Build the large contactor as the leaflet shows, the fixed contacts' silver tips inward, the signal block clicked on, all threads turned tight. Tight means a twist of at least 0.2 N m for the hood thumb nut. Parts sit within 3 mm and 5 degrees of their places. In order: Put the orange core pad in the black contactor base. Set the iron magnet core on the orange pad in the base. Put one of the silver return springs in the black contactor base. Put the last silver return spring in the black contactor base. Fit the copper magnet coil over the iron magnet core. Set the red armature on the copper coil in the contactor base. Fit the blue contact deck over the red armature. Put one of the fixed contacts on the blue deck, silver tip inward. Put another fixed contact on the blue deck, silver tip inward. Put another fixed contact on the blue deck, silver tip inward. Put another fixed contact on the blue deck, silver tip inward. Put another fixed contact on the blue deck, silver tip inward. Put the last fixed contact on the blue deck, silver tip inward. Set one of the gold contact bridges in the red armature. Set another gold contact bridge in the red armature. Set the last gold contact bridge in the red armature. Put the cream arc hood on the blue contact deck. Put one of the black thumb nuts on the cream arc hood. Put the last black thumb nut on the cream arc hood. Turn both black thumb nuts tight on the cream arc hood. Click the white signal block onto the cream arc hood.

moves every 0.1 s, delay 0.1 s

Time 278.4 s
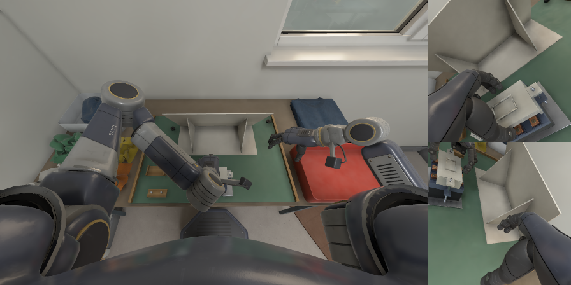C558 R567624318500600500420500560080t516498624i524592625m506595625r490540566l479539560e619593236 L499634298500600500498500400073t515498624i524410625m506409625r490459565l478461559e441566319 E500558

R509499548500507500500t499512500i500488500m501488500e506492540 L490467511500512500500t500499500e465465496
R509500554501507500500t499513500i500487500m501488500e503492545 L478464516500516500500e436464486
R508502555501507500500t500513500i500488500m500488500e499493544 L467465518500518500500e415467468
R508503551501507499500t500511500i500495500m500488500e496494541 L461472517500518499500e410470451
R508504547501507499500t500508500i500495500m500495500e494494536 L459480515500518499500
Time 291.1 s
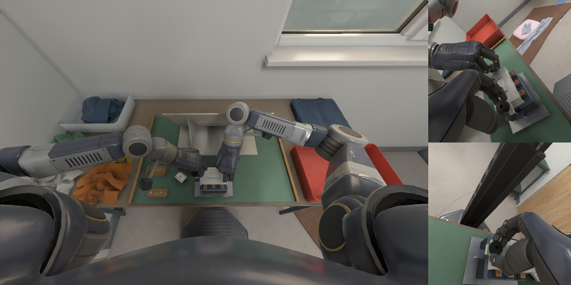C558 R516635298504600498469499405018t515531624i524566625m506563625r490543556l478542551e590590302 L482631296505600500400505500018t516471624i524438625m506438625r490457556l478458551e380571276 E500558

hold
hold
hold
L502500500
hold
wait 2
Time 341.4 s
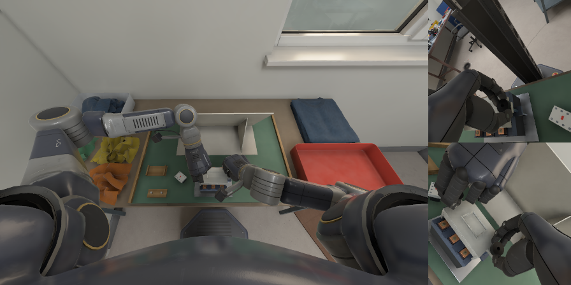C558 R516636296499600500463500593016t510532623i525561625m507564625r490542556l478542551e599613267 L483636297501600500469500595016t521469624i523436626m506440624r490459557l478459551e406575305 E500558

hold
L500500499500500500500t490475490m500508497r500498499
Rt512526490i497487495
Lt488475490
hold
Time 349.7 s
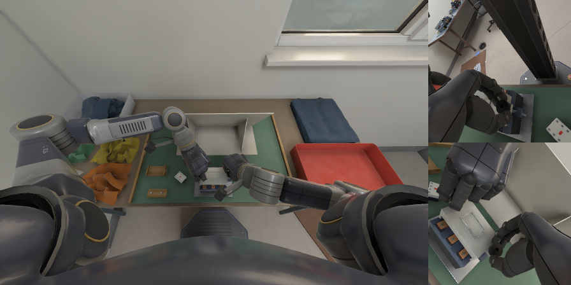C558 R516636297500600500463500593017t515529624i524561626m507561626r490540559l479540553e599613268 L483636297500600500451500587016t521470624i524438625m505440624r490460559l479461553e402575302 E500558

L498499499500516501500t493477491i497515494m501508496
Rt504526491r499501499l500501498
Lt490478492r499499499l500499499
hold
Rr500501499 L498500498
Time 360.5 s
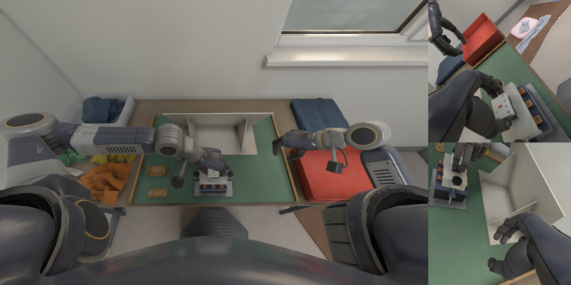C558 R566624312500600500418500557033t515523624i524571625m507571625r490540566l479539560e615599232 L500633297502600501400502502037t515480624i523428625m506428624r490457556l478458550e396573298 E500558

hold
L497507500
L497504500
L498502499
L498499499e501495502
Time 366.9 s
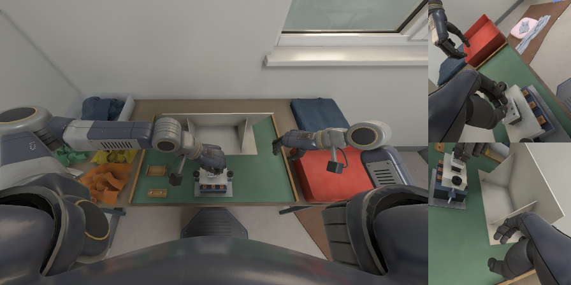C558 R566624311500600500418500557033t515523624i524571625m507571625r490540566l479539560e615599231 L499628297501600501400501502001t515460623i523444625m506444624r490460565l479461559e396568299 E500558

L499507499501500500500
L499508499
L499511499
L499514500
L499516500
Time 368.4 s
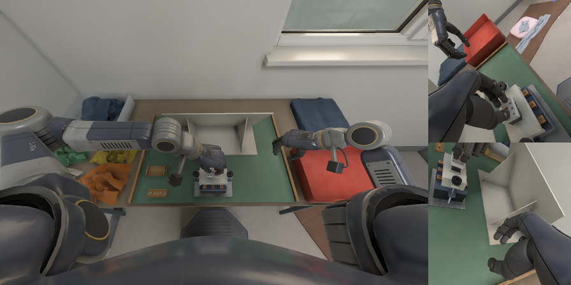C558 R566624311500600500418500557033t515523624i524571625m507571625r490540566l479539560e615599231 L499627297500600502400500502009t516466625i524442625m506442625r490460566l478461559e396569298 E500558

L500501500
L500504500
L500508499
L499510499e501503500
L499513500t500499500
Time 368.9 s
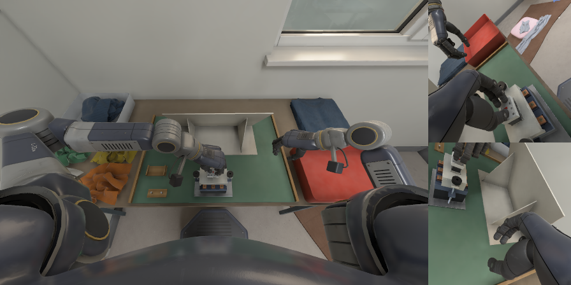C558 R566624311500600500418500557033t515523624i524571625m507571625r490540566l479539560e615599232 L500628297501600502400501502008t515466624i524442625m506442625r490460566l478461559e396569299 E500558

L499516500
L499519500
L499520501
L499520501499500500500t502500501
L499515502t503500502
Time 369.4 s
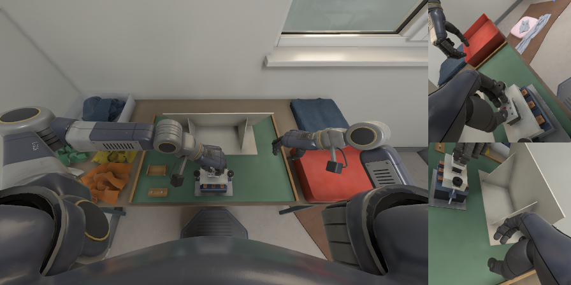C558 R566624312500600501418500557033t515523624i524571625m507571625r490540566l479539560e615599233 L500629298500600502400500502007t513464623i524442625m506442625r490460566l478461559e397569300 E500558

L500509502
L500502501
L500497500
L499497499t501501501
L499498498
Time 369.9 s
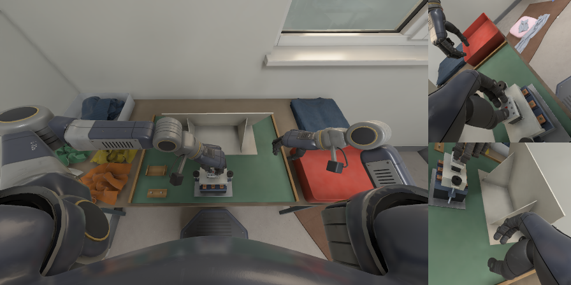C558 R566624311500600500418500557033t515523624i524571625m507571625r490540566l479539560e615599231 L499628297500600501400500502007t516464625i524442625m506442625r490460566l478461559e396568299 E500558

Lt499500499
hold
L500499499500500501500
L500497499500501505500
L500496499499501508500t500505500i500496500m500495500
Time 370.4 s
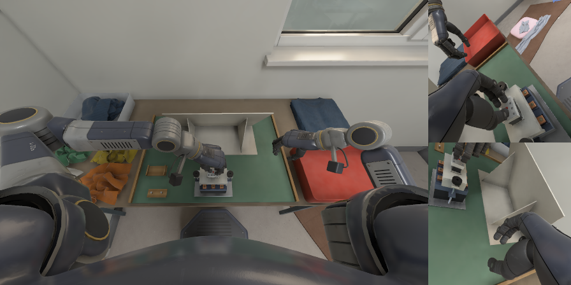C558 R566624311500600500418500557033t515523624i524571625m507571625r490540566l479539560e615599231 L499627297499600501400499502007t515465624i524442625m506442625r490460566l478461559e398567300 E500558

L500498499499500506500t500513500i500487500m500486500
L500499499t500521500i500479500m500479500
Lt500520500i500480500m500481500
Lm500488500
Li500495500
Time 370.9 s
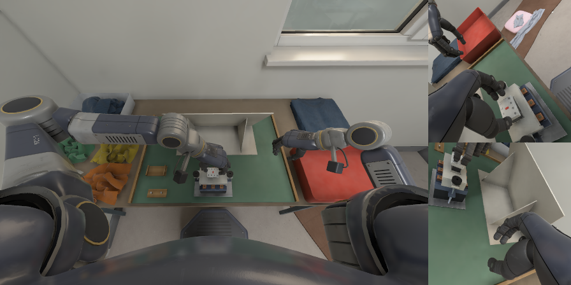C558 R566624311500600500418500557033t515523624i524571625m507571625r490540566l479539560e615599231 L499626297492600500400492503049t515485624i524420625m506421625r490460566l478461559e400565303 E500558

hold
hold
L500501499
L499505499e502498501
L499509499e500502500
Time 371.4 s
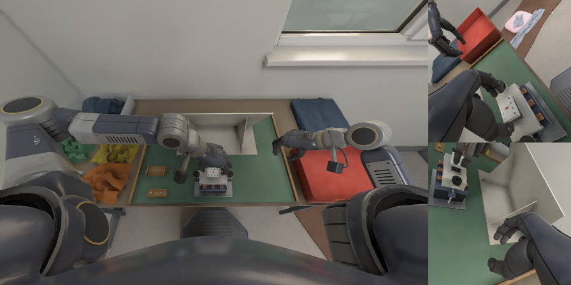C558 R566623311500600500418500557033t515523624i524571625m507571625r490540566l479539560e615599231 L499627297492600500400492503056t515489624i524418625m506418625r490460566l478461559e400564303 E500558

L499510499e499506499
L499510499
L499508499
L500505499
hold
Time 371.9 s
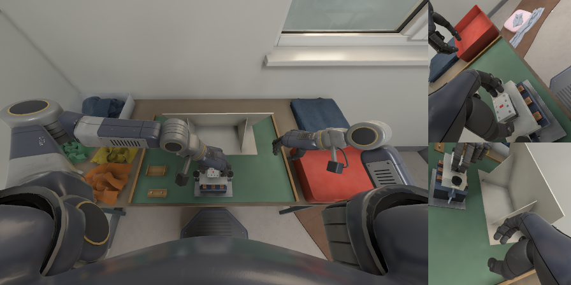C558 R566624311500600500418500557033t515523624i524571625m507571625r490540566l479539560e615599231 L499632297492600500400492503056t515489624i524418625m506418625r490460566l478461559e401567303 E500558

hold
Lt500494500i500504500m500504500
Lt500493500i500505500m500505500
Li500505500
Lt500496500i500505500m500505500
Lt500497500i500505500m500505500
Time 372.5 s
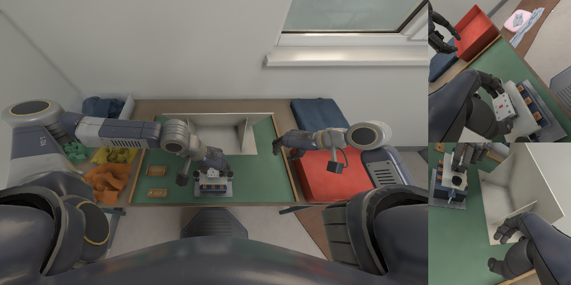C558 R566624311500600500418500557033t515523624i524571625m507571625r490540566l479539560e615599231 L499632297492600500400492503045t515483624i524422625m506423625r490460566l478461559e401568303 E500558

Lt500497500i500505500m500505500
Lt500501500i500505500m500499500
Lt501484497i499506499m500506498r500500499l500500499
Lt503467491i498513497m500514495r500500497l501499498
Lt505455482i497520494m499521492l501499497
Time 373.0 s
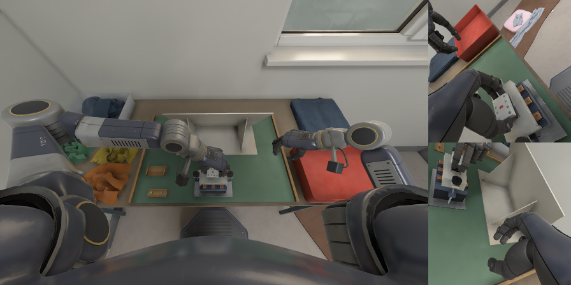C558 R566624311500600500418500557033t515523624i524571625m507571625r490540566l479539560e615599231 L499632297492600500400492503039t515480624i524426625m506426625r490460565l479461558e401568303 E500558

Lt504458483i498521494r500500497
L499498499t504457483i498524493m499523492r500500497l501500498
L499496499500500499500t504458483r500500497l500500498
L499496499500499495500r500500497l500500498
L499497499500499492500
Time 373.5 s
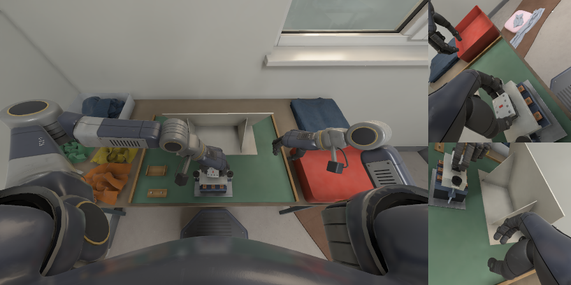C558 R566624311500600500418500557033t515523624i524571625m507571625r490540566l479539560e614599231 L499631297495600500400495502037t515479624i524427625m506427625r490460560l479460555e398568301 E500558

Lt504457482r500499497l500499498
L500499498500500498500
hold
Lr499499498l500499498
hold
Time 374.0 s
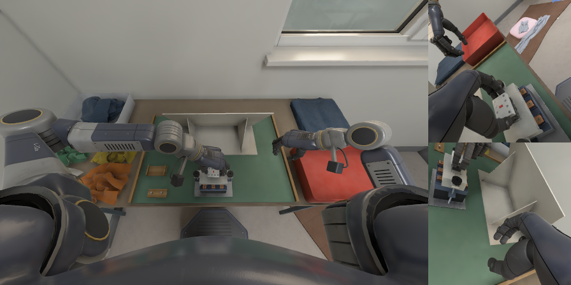C558 R566624311500600500418500557033t515523624i524571625m507571625r490540566l479539560e615599231 L499631297500600500400500502037t515479624i524427625m506427625r490458557l478459552e396570299 E500558

hold
Lr500499499
hold
L499500499
L498500499
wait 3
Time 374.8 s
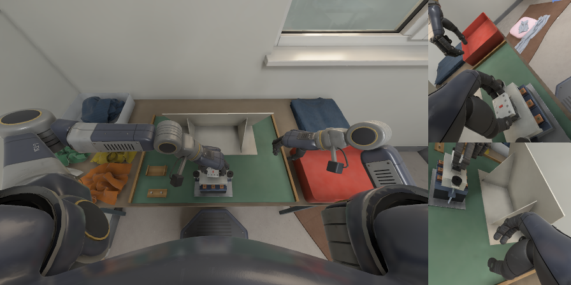C558 R566624311500600500418500557033t515523624i524571625m507571625r490540566l479539560e615599231 L499631297500600500400500502037t515479624i524427625m506427625r490457556l478458551e396570298 E500558

L500500499500499500500
L500501499500498499500
L500501499
L500501499
L500501499
L500501499
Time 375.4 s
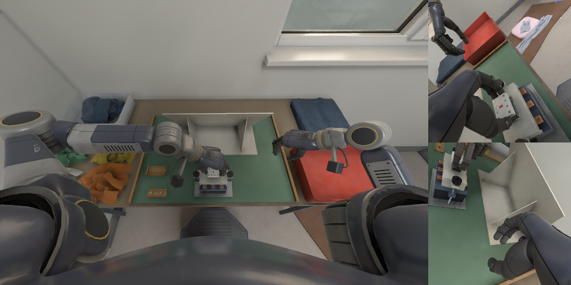C558 R566624311500600500418500557033t515523624i524571625m507571625r490540566l479539560e615599231 L499631297501600500400501500037t515479624i524427625m506427625r490457556l478458551e396571298 E500558

L499501499
L499501499
L499501499
L500501499
L500501499
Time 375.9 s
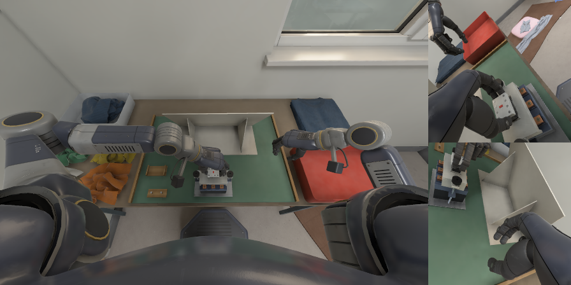C558 R566624311500600500418500557033t515523624i524571625m507571625r490540566l479539560e615599231 L499632297501600500400501500037t515479624i524427625m506427625r490457556l478458551e396572298 E500558

hold
hold
L499504499500499500500
L499507499
L499509499
L499512499
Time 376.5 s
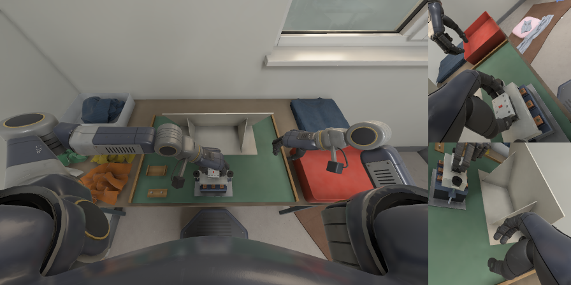C558 R566624311500600500418500557033t515523624i524571625m507571625r490540566l479539560e615599232 L500633297502600500400502499037t514480624i524428625m506427625r490457556l478458551e396572298 E500558

L499513499
L498514499
L498514500
L498512500
L498508499e501498502
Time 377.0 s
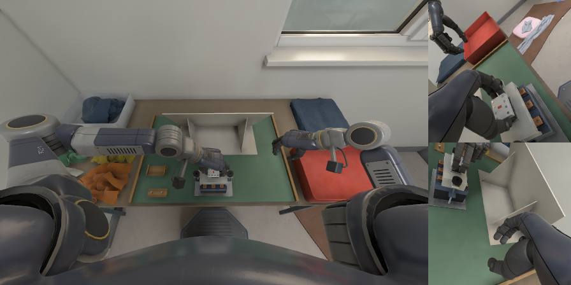C558 R566624312500600500418500557033t515523624i524571625m507571625r490540566l479539560e615599232 L500634298502600500400502499037t514481624i524429624m506429623r490457556l478458551e396573298 E500558

L498504499e501497502
L498501499
L498498499
L498497499
L498496499
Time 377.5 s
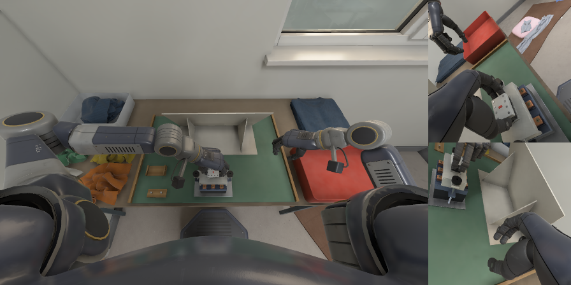C558 R566623311500600500418500557033t515523624i524571625m507571625r490540566l479539560e615599231 L499633297501600500400501499037t514480624i524428625m506428624r490457556l478458551e396571298 E500558

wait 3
L499499499500500500500
hold
hold
L499499499
L499499499500500500500
hold
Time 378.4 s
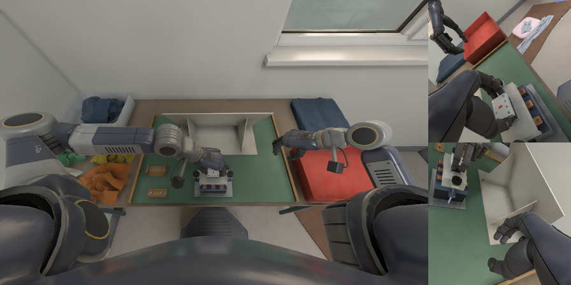C558 R566624311500600500418500557033t515523624i524571625m507571625r490540566l479539560e615599231 L500633297502600500400502499037t514480624i524428625m506428624r490457556l478458551e395572297 E500558

hold
hold
L499499499500500500500
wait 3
Lt504464488i498518496m499518494
Lt501485497i499507499m500507498
Lt500501500i500499500m500499500
L499500499t500502500i500498500m500498500
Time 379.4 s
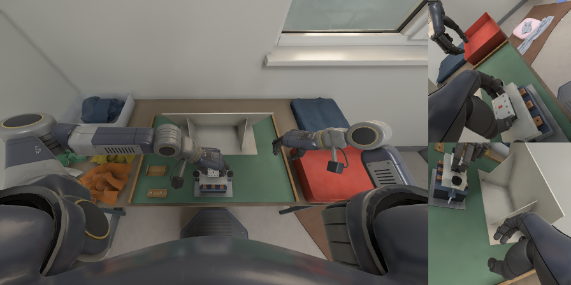C558 R566624311500600500418500557033t515523624i524571625m507571625r490540566l479539560e615599231 L500633297503600500400503499039t514482624i524427625m506427625r490457556l478458551e395572297 E500558

Lt500503500i500497500m500497500
Lt500503500i500496500m500497500
Lt500507500i500492500m500492501r500502503l501502502
Lt501505500i500494500m500494501r500502506l500502505
Lt501502500i500498500m500498500r500502506l500501504
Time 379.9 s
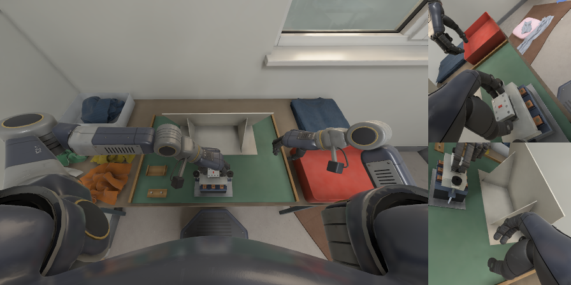C558 R566624311500600500418500557033t515523624i524571625m507571625r490540566l479539560e615599231 L500633297502600500400502499054t514488625i524419625m506419626r490459559l479460553e395572297 E500558

Lr500500503l500501503
L500498499t500498500m500501500r500500502
L500491499500500501500r500500502l500500502
L498482499r500501503l501500502
L490478500500497501500r500500502
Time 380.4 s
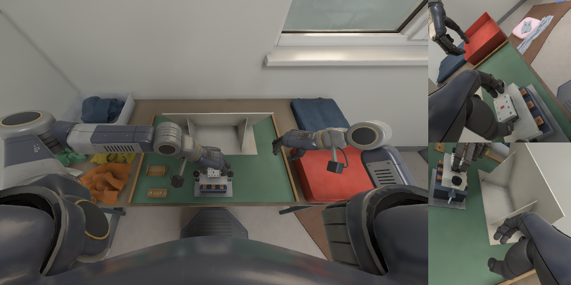C558 R566624311500600500418500557033t515523624i524571625m507571625r490540566l479539560e615599231 L499629297501600499400501499052t515487625i524420625m506419625r490460564l478461557e395570298 E500558

L479478503501493500500r500500502l501500502
L463482506501489500500e467484462
L449488509500487500500r500500501e461485444
L443493510499486500500l500500501
L442496511500486500500
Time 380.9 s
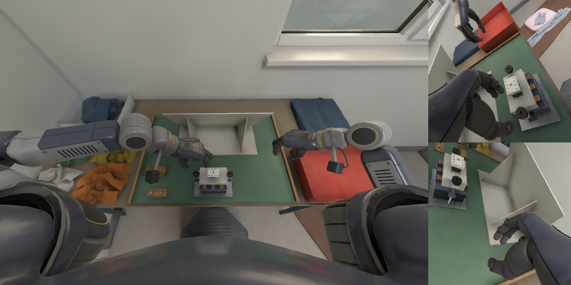C558 R566624311500600500418500557033t515523624i524571625m507571625r490540566l479539560e615599231 L478621301501600500402501478052t515487625i524420625m506419625r490460566l479461559e378563273 E500558

L442499511500486501500
L443500511500485501500e490499436
L443501512500485501500e496497443
L444502511499486501500e500501451
L451504509499488501500e503503465
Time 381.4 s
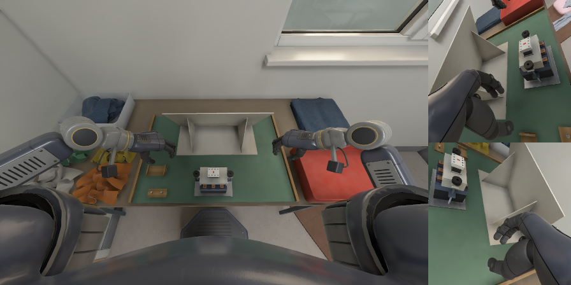C558 R566624311500600500418500557033t515523624i524571625m507571625r490540566l479539560e615599232 L446621308501600500412501453052t515487625i524420625m506419625r490460566l479461560e373563239 E500558

L461505507500490501500e503503474
L474506505500493501500e502502485
L486506502500496501500e501500493
L494504500
hold
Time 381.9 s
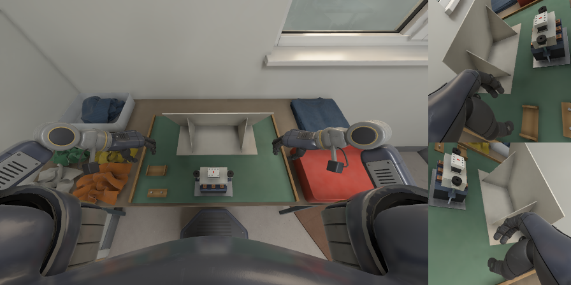C558 R566623311500600500418500557033t515523624i524571625m507571625r490540566l479539560e615599232 L433624311500600500418500443052t515487625i524420625m506419625r490460566l479461560e374564231 E500558

L500499499500500500500
hold
hold
hold
hold
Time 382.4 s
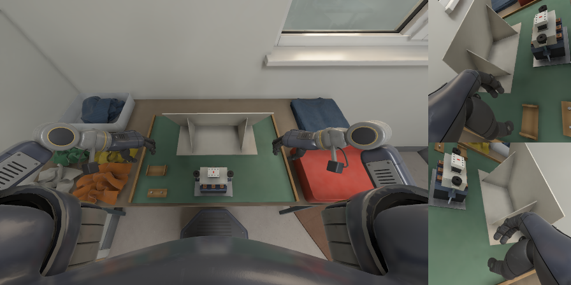C558 R566623311500600500418500557033t515523624i524571625m507571625r490540566l479539560e615599232 L433624311500600500418500443052t515487625i524420625m506419625r490460566l479461560e374564231 E500558

hold
hold
hold
hold
hold
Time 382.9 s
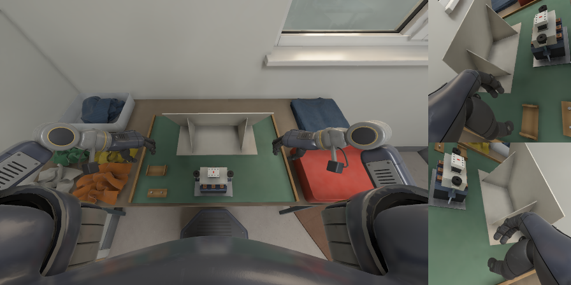C558 R566623311500600500418500557033t515523624i524571625m507571625r490540566l479539560e615599232 L433624311500600500418500443052t515487625i524420625m506419625r490460566l479461560e374564231 E500558

done
